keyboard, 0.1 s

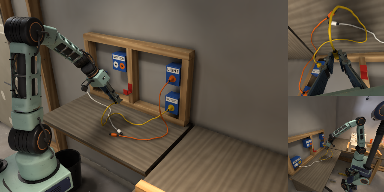R -152 595 1134, 51 84 17, -72 31 62, 16. Camera 776, -1 45 89, 100 1 0

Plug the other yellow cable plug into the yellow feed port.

> a1 r1 w8 k1 q4 l1 x16
